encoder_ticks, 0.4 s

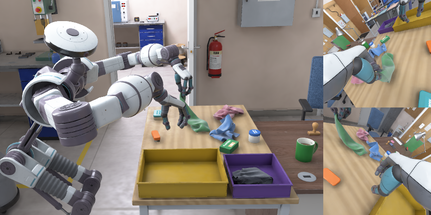R joints 146 63 -102 131 74 -62 49, 637 -164 145, 0 0 -100, 91 41 0, 40, tips 21 28 153, 30 88 154, 6 89 155. L joints 117 66 -67 116 89 -64 5, 703 229 162, 4 -4 -100, -71 70 -5, 0, tips 22 -45 154, 32 -63 155, 6 -61 155. Torso joints 282. Base. Camera 621 -1490 757, -3 93 -37, 100 2 -3
3715,2767,888,3536,2890,1338,2610,40,21,28,153,30,88,154,6,89,155,3374,2799,1285,3368,3063,1315,2104,0,22,-45,154,32,-63,155,6,-61,155,282,0,0,2048

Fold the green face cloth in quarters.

3715,2767,888,3536,2890,1337,2610,40,22,28,153,30,88,155,6,88,155,3329,2861,1287,3406,3072,1366,2073,1,25,-76,141,28,-41,145,7,-52,149,282,0,0,2048
